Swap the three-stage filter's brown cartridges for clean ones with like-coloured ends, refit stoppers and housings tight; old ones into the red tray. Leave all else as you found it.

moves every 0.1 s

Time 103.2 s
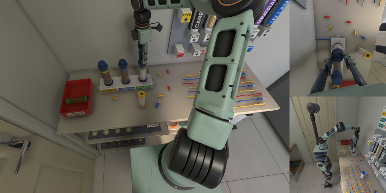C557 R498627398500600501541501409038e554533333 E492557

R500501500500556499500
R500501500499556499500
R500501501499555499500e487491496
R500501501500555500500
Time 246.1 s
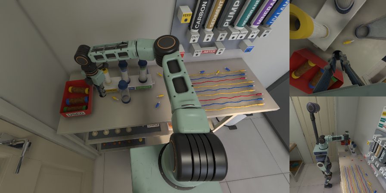C557 R436663366499600501589501455014e523582354 E492557

R504453509499485500500e504479499
R504453511499484500500e504478498
R505453513500483499500e503478497
R506455516500484499500e501482497
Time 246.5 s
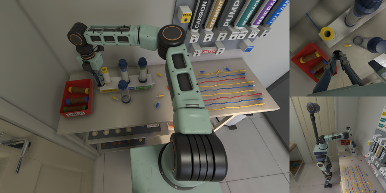C557 R438645370500600501597501476014e525573353 E492557

R506456520500484500500e500483497
R506462526500484500500
R506470532500484500500
R503490535500485500500
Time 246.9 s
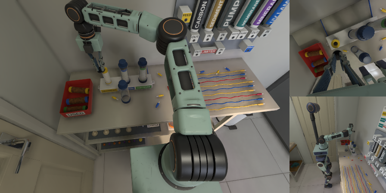C557 R441627383500600500600501502014e524566351 E492557

R501506534501486500500
R500510521501491500500e493510501
R500505507
R500501501
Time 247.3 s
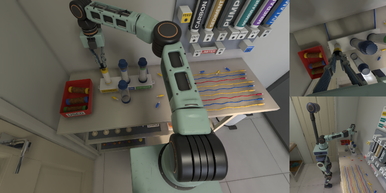C557 R441630391500600500599500513014e520569351 E492557

hold
R500501500
R500505500
R500509501
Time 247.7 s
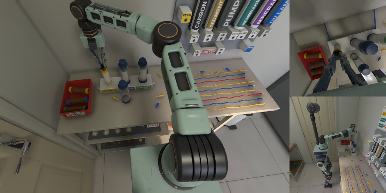C557 R441631391500600500599500513014e520569352 E492557

R499510501
R499509500
R500510500501500500500
R500512500
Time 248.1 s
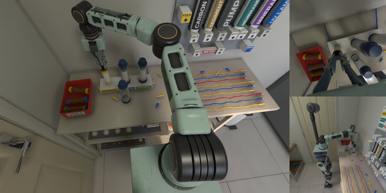C557 R441634391500600501599500513014e520571352 E492557

R500516500
R500517500
R500514500
hold
hold
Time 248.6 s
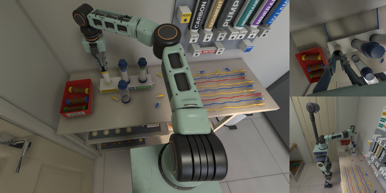C557 R440636392499600502599501513014e520571353 E492557

R500506500
R500500500e497502501
R499498500
hold
